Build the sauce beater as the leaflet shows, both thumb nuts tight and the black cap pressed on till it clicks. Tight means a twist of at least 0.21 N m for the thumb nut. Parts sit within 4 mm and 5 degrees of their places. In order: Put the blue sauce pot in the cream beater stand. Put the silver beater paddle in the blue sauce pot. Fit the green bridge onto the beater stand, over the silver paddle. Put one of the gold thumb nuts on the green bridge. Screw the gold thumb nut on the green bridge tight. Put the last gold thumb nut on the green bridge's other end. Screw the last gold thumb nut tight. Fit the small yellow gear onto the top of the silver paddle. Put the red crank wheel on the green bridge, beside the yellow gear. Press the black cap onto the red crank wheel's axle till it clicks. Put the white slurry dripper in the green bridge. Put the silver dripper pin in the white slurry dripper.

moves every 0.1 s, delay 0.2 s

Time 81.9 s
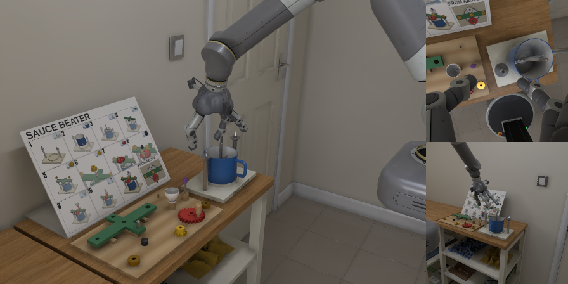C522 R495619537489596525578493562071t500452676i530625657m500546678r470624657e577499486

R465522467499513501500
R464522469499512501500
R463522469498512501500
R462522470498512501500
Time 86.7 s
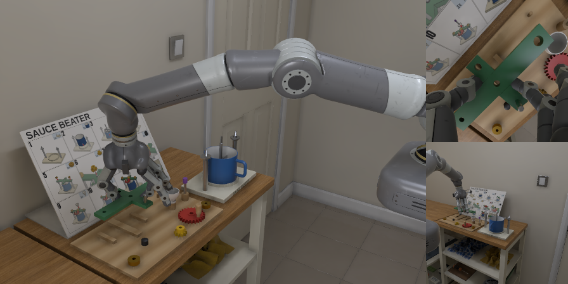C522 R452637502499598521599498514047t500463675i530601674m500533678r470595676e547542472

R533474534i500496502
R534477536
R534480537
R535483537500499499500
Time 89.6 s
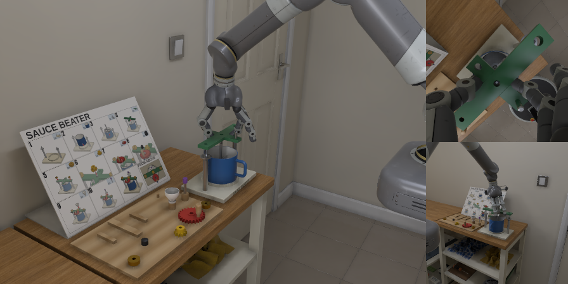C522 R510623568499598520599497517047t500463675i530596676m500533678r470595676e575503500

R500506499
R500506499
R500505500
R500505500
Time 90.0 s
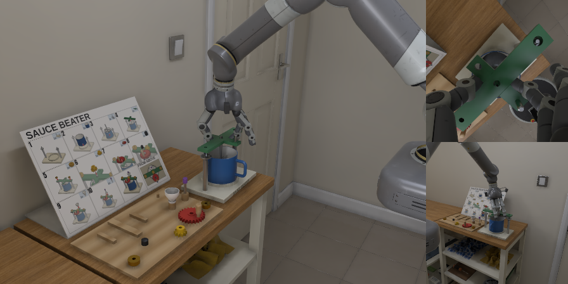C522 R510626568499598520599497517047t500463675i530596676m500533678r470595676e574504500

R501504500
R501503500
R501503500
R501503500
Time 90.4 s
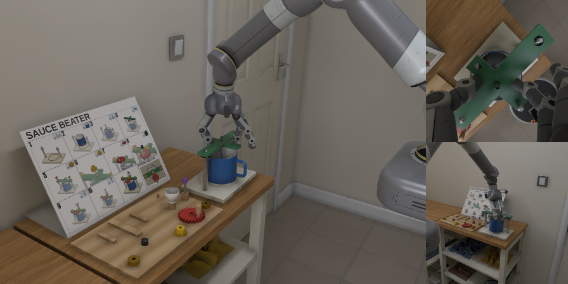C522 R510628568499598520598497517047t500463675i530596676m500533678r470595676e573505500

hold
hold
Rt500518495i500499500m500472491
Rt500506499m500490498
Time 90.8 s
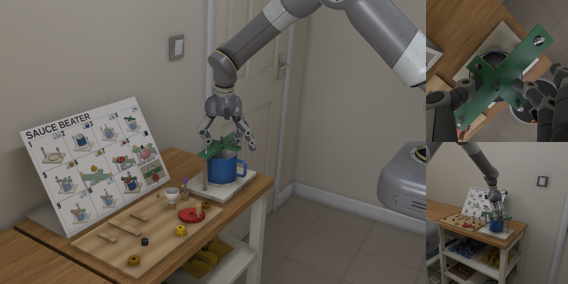C522 R511629568499598520599497517047t500463675i530596676m500533678r470595676e573506501

Rt500499500i500501500m500501500
Rt500498500i500501500m500502500
Rt500497500m500503500
Rt500496500m500503500
Rt500491500i500514492m500509500r500514493
Rt500491500i500517490r500520489
Rt500495500i500516490m500506500r500517490
Rt500499500i500515489m500502500r500515489
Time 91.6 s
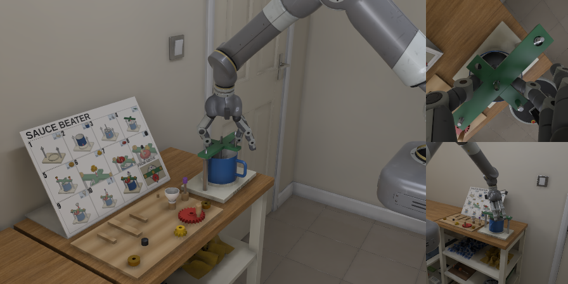C522 R511629568499598520599497517062t500456676i530603673m500541678r470601673e573506501

R499496500i500512490r500512491
R499486499i500509492
R496477494499499500500i500505496r500505496
R491471486499497500500i500503498r500502498
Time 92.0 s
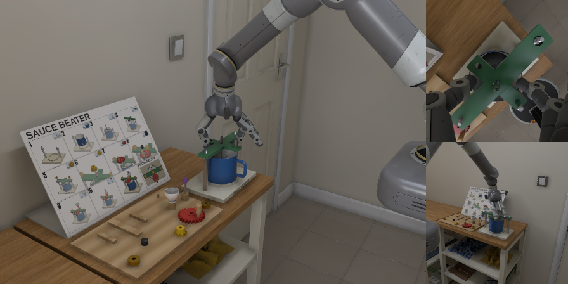C522 R510628568499598520599497517069t500453676i530621660m500544678r470621660e574505500

R484474476499496500500t500507500m500493500
R476483465498495500500t500512500m500488500r500501499
R471495459497493499500t500504500m500497500
R469504457497493499500t500508499i500498502m500488498r500497503
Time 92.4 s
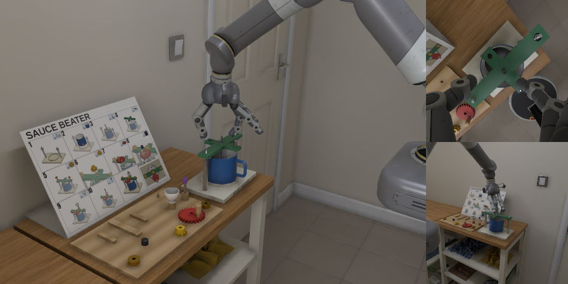C522 R505616559498598518598498522063t500455676i530625657m500542678r470624657e576501495

R469510457497493499500t500505500i500500499m500496500r500501500
R470514457497493500500t500507499i500499501m500489498r500499501
R471516458498493500500t500501501i500501499m500500501r500501499e486512493
R472518458498492500500t500501500i500504497r500501499
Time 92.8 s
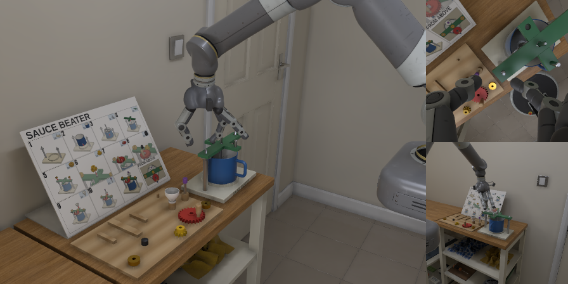C522 R492619540498599514595498533045t500464675i530623659m500532678r470624658e571505489

R473518458497492500500i500502498
R474518456497493500500m500502500
R475518455497493500500
R477518455497493500500
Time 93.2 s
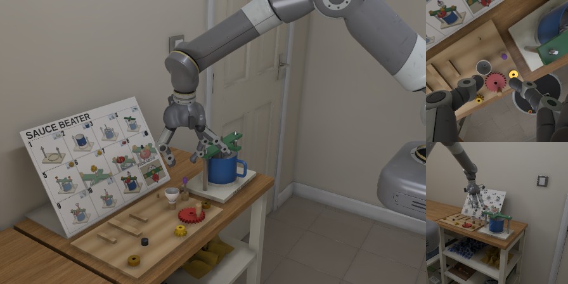C522 R480627520497599510590498543043t500465676i530624657m500532678r470624657e564512485

R479518455497493500500
R480518453497492499500
R480518453498492499500
R482518453498493500500
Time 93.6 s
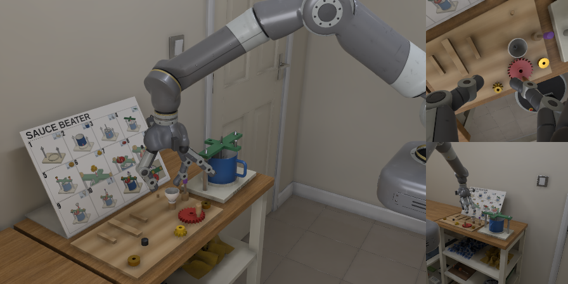C522 R471635499498600505585499553044t500465676i530624657m500532678r470625657e557521478

R484518453497493500500
R485517453497493500500
R487516456498494499500
R489514461499496500500
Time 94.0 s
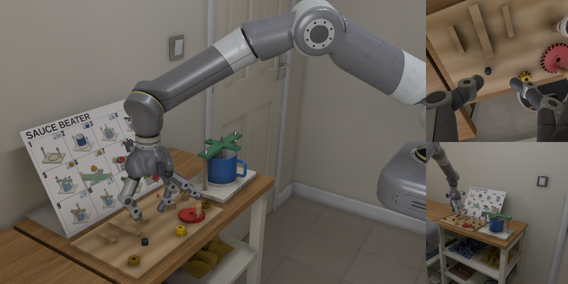C522 R464642480499600502579499561044t500465676i530624657m500532678r470625657e553528473

R492511469499498500500
R495507479
R497505487
R498502493
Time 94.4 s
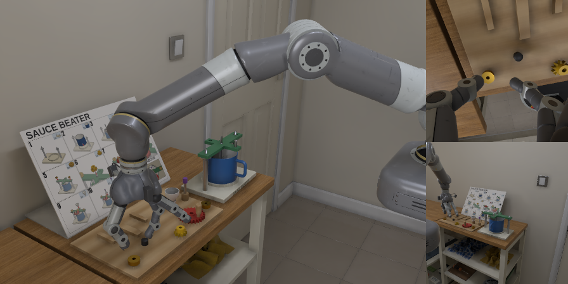C522 R460649461500600500575499566044t500465676i530624657m500532678r470625657e549539465

R499500497
hold
hold
R501510500
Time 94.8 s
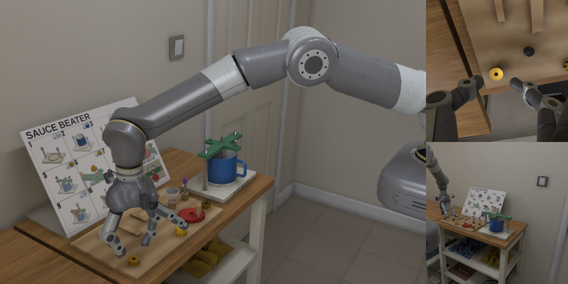C522 R459650458500600500575500566044t500465676i530624657m500532678r470625657e549540464

R501519500
R501519500
R500512501t500504500m500496500
R501507501m500495500
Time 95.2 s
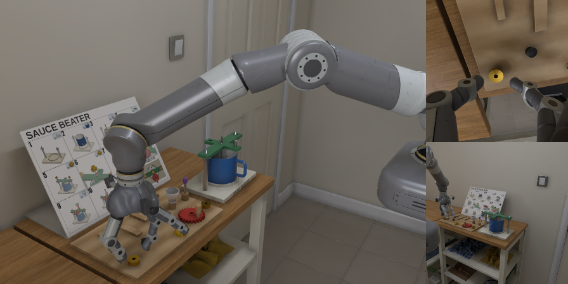C522 R459655458500600500575500566044t500465676i530624657m500532678r470625657e548543464

R500504500t500504500
Rt500504500m500495500
Rt500504500m500495500
Rt500504500m500495500
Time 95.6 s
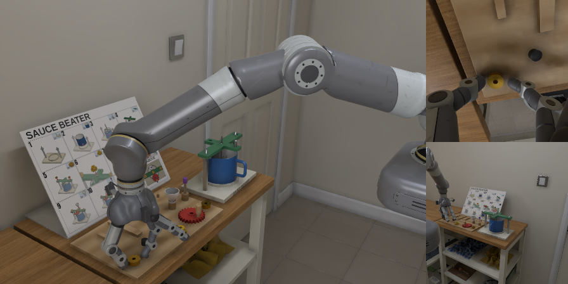C522 R459658458500600500575500566037t500468676i530624657m500528678r470625657e547544464

Rt500504500m500495500
Rt500504500m500495500
Rt500501500m500498499
Rt500504499i500497503m500493498r500497503
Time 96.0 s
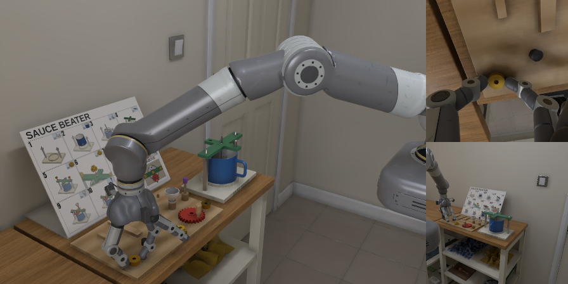C522 R459658458500600500575500566027t500473676i530624657m500523678r470625657e547544464

R500497500t500507497i500493506m500487495r500493506
R501493500t500509497i500493506m500486495
R501490501t500510497i500492506m500485495r500492506
R502488503i500492506m500486495r500492506
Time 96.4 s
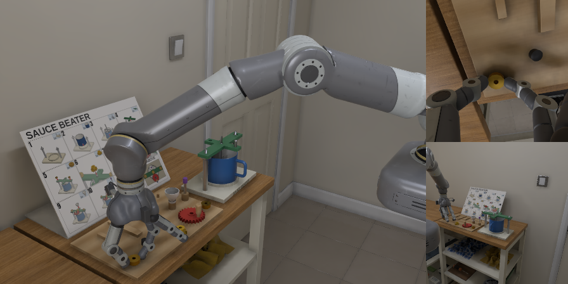C522 R459657458500600500575500566025t500473675i530619662m500521678r470619662e547543464

R503487507500498500500i500492506r500492506e504488508
R504487509500497500500i500492505r500492505
R503492507500498500500i500492505r500492505
Ri500493504r500492505
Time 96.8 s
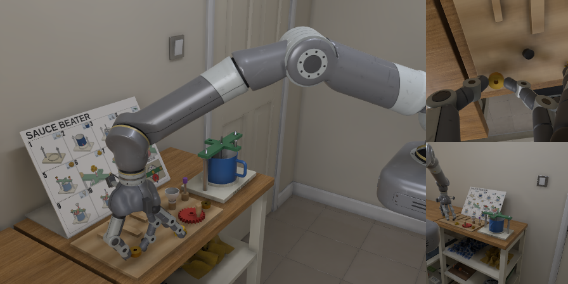C522 R460652461500600500573500568025t500473675i530610669m500521678r470610668e549539466

Ri500493504r500492505
hold
R502498502500499500500i500495502r500496502
R505493508500494500500
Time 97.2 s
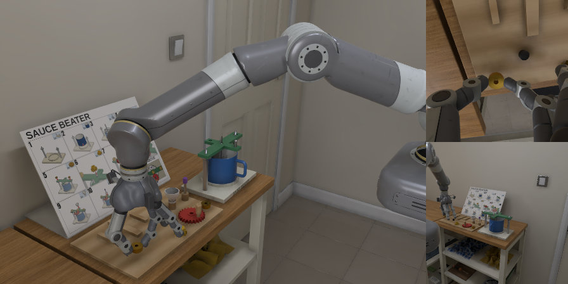C522 R460651461500600500573500569025t500473675i530601674m500521678r470601674e549538466

R508487516500488500500i500496501r500498500
R510484523500481500500i500496502r500498501
R512483526500476500500r500497501
R514484529500472499500
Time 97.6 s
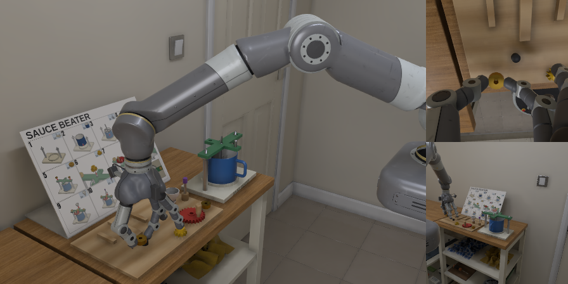C522 R463647468500600500559500581025t500473675i530596675m500521678r470598675e551532471

R516484531500470499500
R516484533500469500500
R516484534500469500500
R516486533500469499500
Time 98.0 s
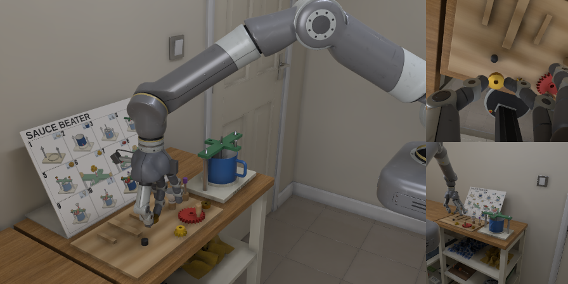C522 R470639482499600500517500599025t500473675i530595676m500521678r470595676e556522481

R516487533500469499500
R516486533500469499500
R516486534500469500500
R516487534500469500500
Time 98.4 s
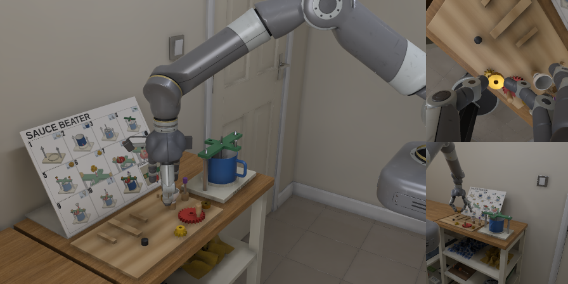C522 R475634495500600500475500597025t500473675i530595677m500521678r470595676e561517490

R516487533500469499500
R516487533500469499500
R517487534500469499500
R517488534500469499500
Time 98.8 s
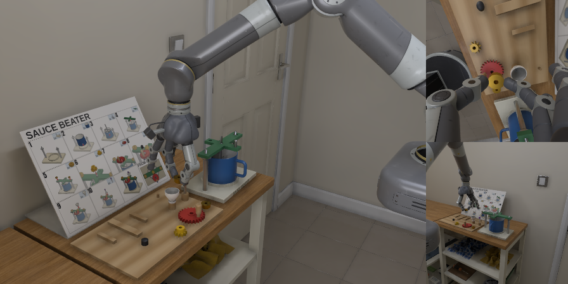C522 R483627512500600500428500569025t500473675i530595677m500521678r470595676e569510503

R516488534500469500500
R516488534500469500500e518495524
R517488534500469499500
R517489535500470499500
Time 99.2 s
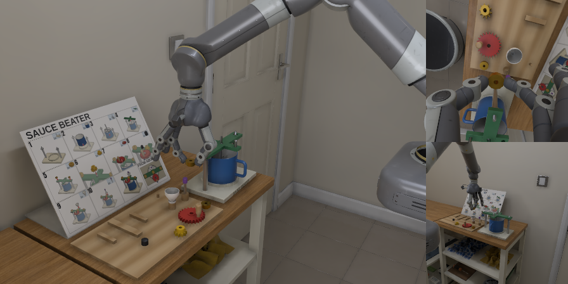C522 R490622527500600500404500528025t500473675i530595677m500521678r470595676e577507513

R516490534500472500500
R515492531500480500500
R513495528500488500500
R508502518500494500500
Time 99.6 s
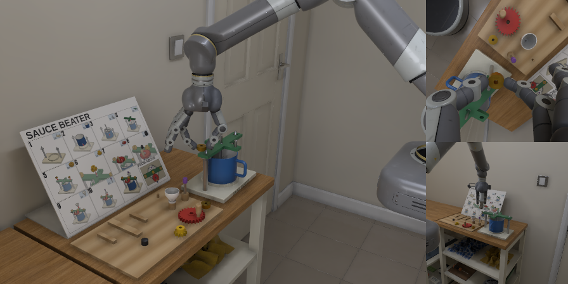C522 R497618543500600500401500487025t500473675i530595677m500521678r470595676e583506521

R504508508
R502507503
hold
R500500500
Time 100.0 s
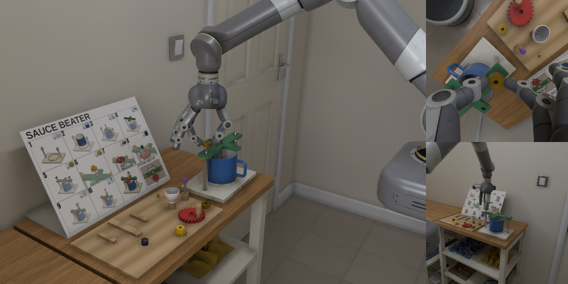C522 R499620548500600500402500482025t500473675i530595677m500521678r470595676e584507524

R500500500
hold
hold
R499502500500499500500
R498504499
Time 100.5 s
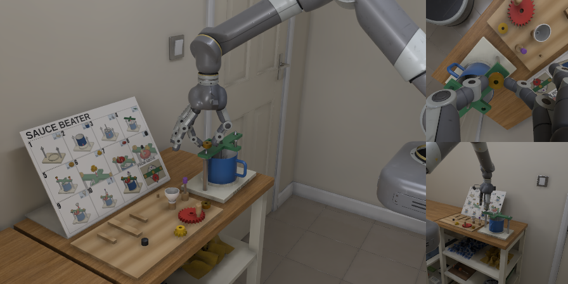C522 R499620548500600500402500482025t500473675i530595677m500521678r470595676e584507524

R498505499
R499505500
R500505500
R500505500
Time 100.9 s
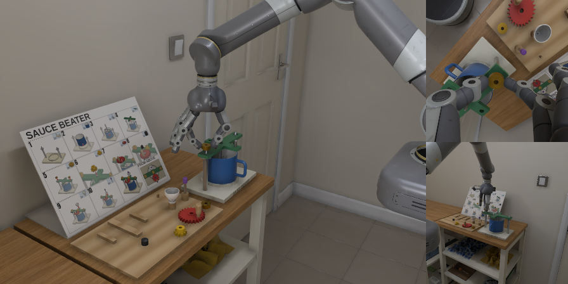C522 R498622548500600500402500481025t500473675i530595677m500521678r470595676e583508524

R500503500
hold
hold
R500500500500506500500
R500500500500514500500
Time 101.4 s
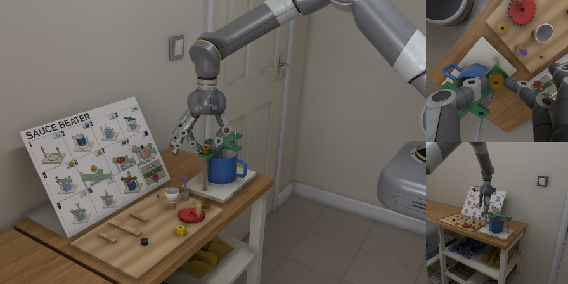C522 R498623548500600500402500481025t500474675i530595677m500521678r470595676e583509524

R500501500500527500500
R500501500500538500500
R500500500500543500500
R500500500500544500500
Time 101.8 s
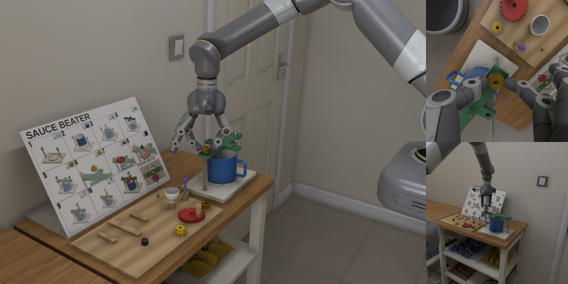C522 R498623548500600500401500513025t500474675i530595677m500521678r470595676e581508521

R500500500500545500500
R500500499500545500500
R500500499500544500500
R500500499500542500500
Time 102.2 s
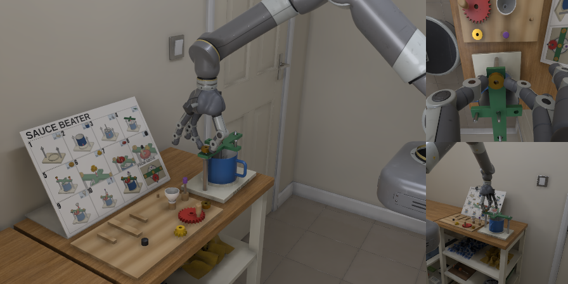C522 R498623548500600500432500573025t500474675i530595677m500521678r470595676e579507516

R500500499500535500500
R500500499501525500500t500507498m500490497r500499500
R499500499501514500500t500502499m500496499r500499500
R499500499500505500500t500499500m500501500r500501500
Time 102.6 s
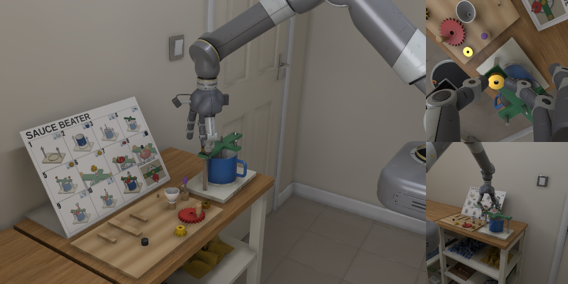C522 R499623548500600500483500599025t500474675i530595677m500522678r470595676e577506512

R500501500t500497500m500501500r500501500
Rt500496500m500502499
Rt500496500m500503499
Rt500498500
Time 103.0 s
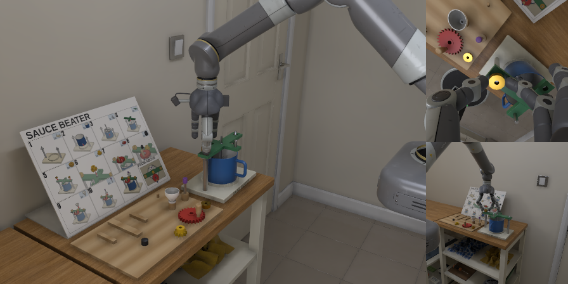C522 R498623548500600500492500600029t500472675i530595677m500524678r470596676e577507511

R500500501500499500500
R500500501500492501500i500515492m500502500r500514492e503500506
R500500502500483501500i500519489m500502501r500517491
R500500501500470500500i500519489r500516490
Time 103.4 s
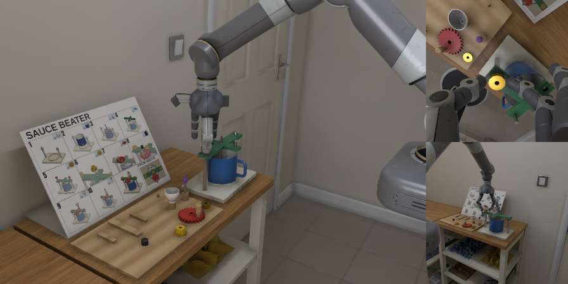C522 R498624548500600500489500599034t500470675i530595676m500527677r470596676e577507513

R500500500500458500500t500499500i500516489r500516489
R500500499500453500500i500511491r500512490
R500500500500452500500i500507494r500509492
R500500500500452500500i500505496r500503497
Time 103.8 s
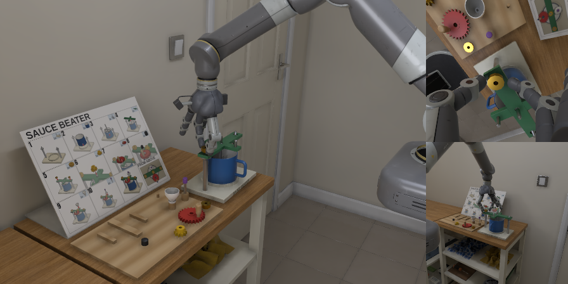C522 R498624548500600500441500581036t500469675i530619662m500529678r470618663e579507517

R499500500500453500500i500503497r500503497
R500500499500453500500i500503497r500503497
R500500499500452500500i500502498
R500500499500453500500r500503497
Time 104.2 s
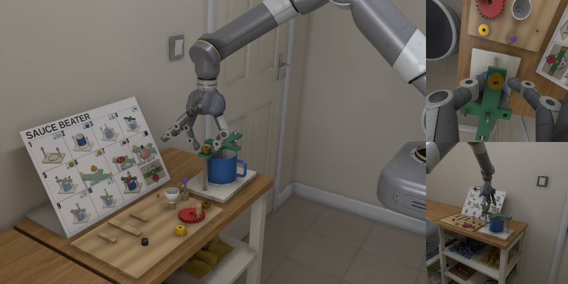C522 R498624548500600500402500519037t500469675i530623659m500529678r470619662e582508522

R500500500500453499500r500503497e506505514
R501500500500452499500
R501500500500452500500r500505496
R501500499500453500500
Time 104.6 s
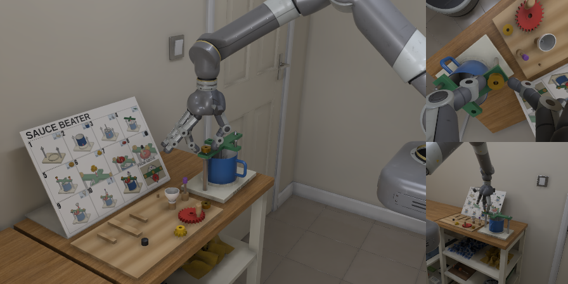C522 R498624548500600500415500448037t500469675i530624657m500529678r470616664e584510528

R500500500500453500500r500505496
R500500500500453500500r500505496
R501500500500453500500t500503500m500496500r500504496
R501500500500452500500t500504500m500495500
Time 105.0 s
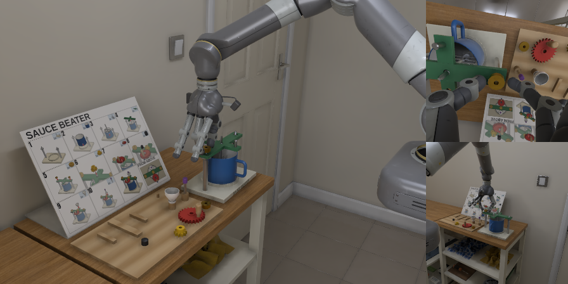C522 R498624548500600500472500404037t500469675i530624657m500529678r470621661e586512532

R501500500500454500500m500495500r500503497
R500500500500460500500t500504501m500495500
R500500500500467500500t500504501m500495500
R501500500500477500500t500504500m500495500
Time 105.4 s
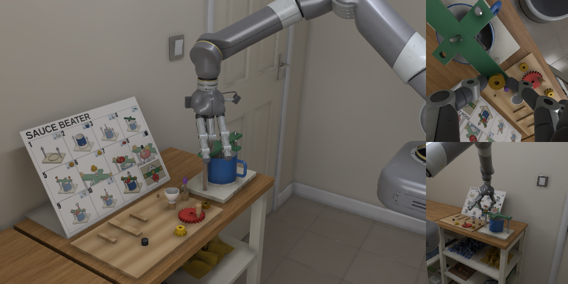C522 R499624548500600500543500409029t500472675i530624657m500524678r470620661e588514536

R501500500500487500500t500501499m500498499
R500500500500500500500t500505498i500498502m500491497r500503498
R500500500500514500500t500510497i500493506m500484494r500499501e499501500
R500500500500531500500t500513495m500480492r500494505
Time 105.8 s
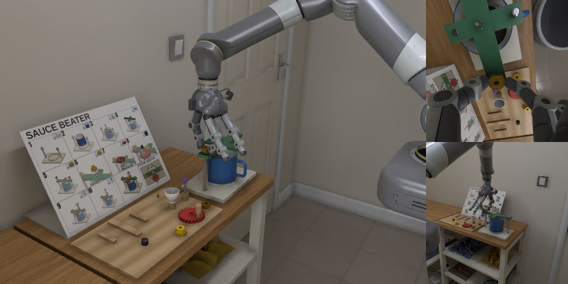C522 R499624548500600500567500426026t500474676i530624657m500522679r470621661e588514537

R499500500500544500500i500492506r500492506
R499499500500549500500t500513496i500492506r500491507
R499499500500550500500t500512496i500492506r500493505
R499499500500550500500i500492505m500481493r500492505
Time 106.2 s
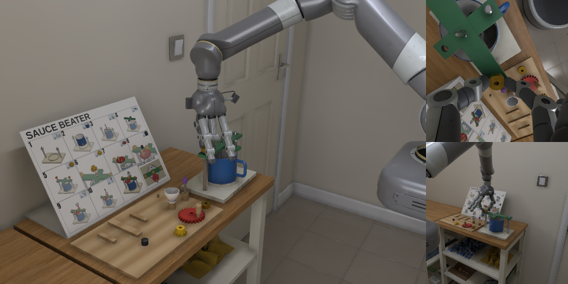C522 R499624548500600500530500405022t500475675i530618663m500521678r470617664e587513535

R499499500500550500500i500492505r500495503
R499499501500550500500i500492505r500495503
R499499501500550500500i500492505r500494503
R499499501501550500500i500492504r500494503e496496491
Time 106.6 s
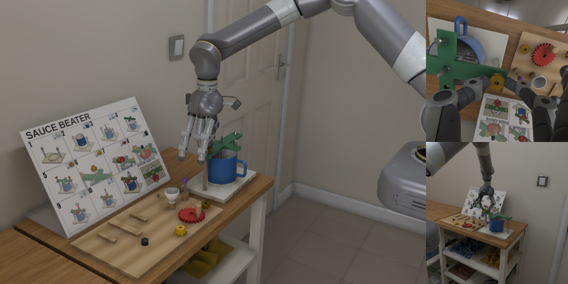C522 R498624548500600500446500416022t500475675i530607670m500521678r470607670e584511529

R499499501501550500500
R499499501500550500500r500495502
R499499501500550500500i500496501r500495502
R500499501500549501500r500495502
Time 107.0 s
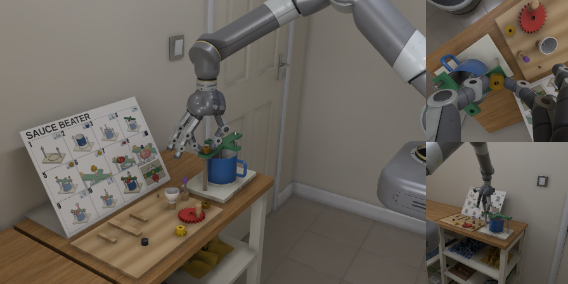C522 R498624548500600500402500478022t500475676i530598675m500521678r470601673e582509524

R500499501500549501500
R500499501500550500500
R500499501500550500500
R500499501500550500500
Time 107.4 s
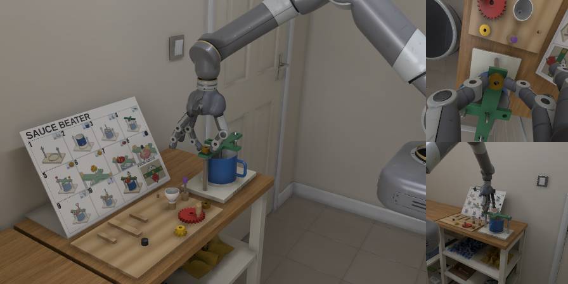C522 R498624548500600500415500553022t500475676i530594676m500520678r470596675e580507519

R501499501500548500500
R501499501500538500500
R500499501500526500500t500510497m500486495
R500499501500514500500t500503499m500495498
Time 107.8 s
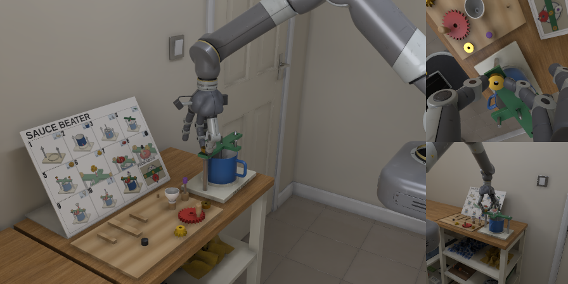C522 R498624548500600500473500596022t500475676i530594676m500520678r470596676e577507513

R500499501500505500500t500499500m500501500
Rt500498500m500502500
Rt500497500m500503500
Rt500497500m500504500
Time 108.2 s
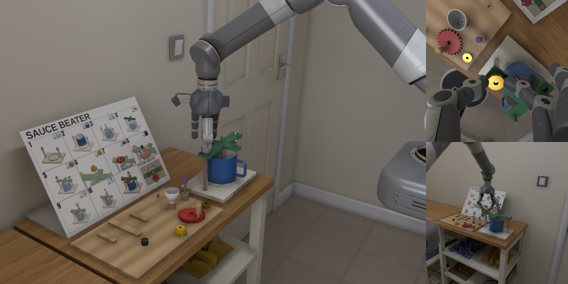C522 R498624548500600500492500600025t500473676i530594676m500521678r470596676e577506512

R501500500500500499500t500495500i500514493m500507500r500514493
Ri500517491r500520488
Rt500499500i500521488r500519488
R500500500500499500500i500515490r500515489
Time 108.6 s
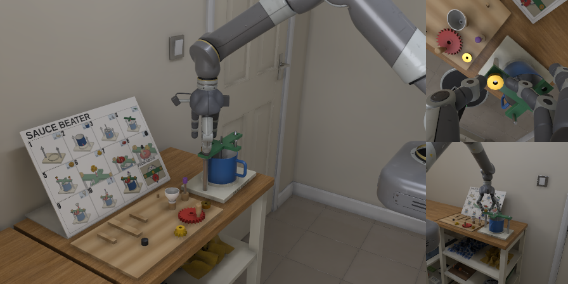C522 R498624549500600500492500600033t500470676i530597675m500525678r470598675e577507512

R500500500500492500500i500512491r500510493
R500500500500483500500i500508493r500507494
R500500500500470500500i500506495r500504497
R500500500500458501500e508501513
